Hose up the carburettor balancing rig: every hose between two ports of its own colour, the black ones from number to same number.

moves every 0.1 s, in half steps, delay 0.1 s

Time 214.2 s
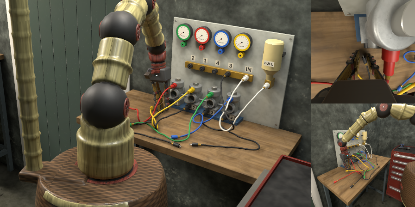C523 R516680665514599493583484446024e489552584

R495496481505468495500
R494496477503478497500
R494496477502488499500
R494496477
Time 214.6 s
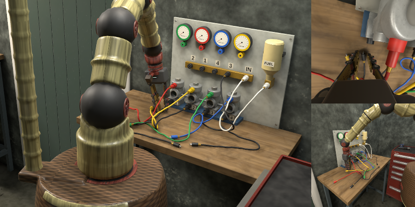C523 R515680662518598500592483465027e487547580

R497498480
R498498484
R499498490
R500498492
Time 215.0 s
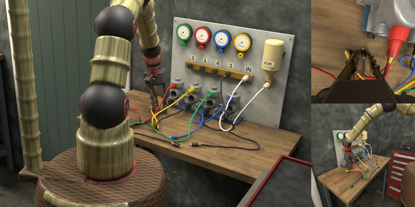C523 R514680658518598501593483467027e486544577

hold
R501498496500500500473
hold
hold
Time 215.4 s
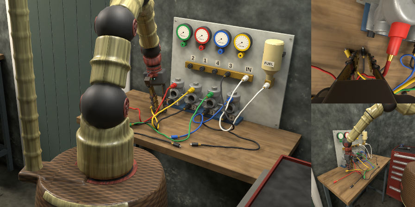C523 R514680657518598500593483467027e486544577

hold
hold
R501498498
hold
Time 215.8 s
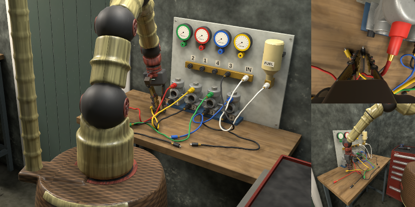C523 R514680657518598500593483467015e486544577

hold
hold
hold
hold
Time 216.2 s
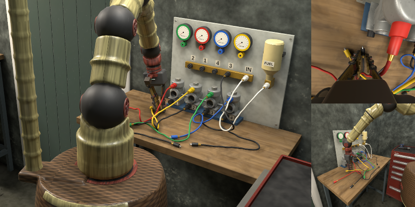C523 R514680657518598500593483467014e486544577

hold
hold
hold
R505488503498506492500
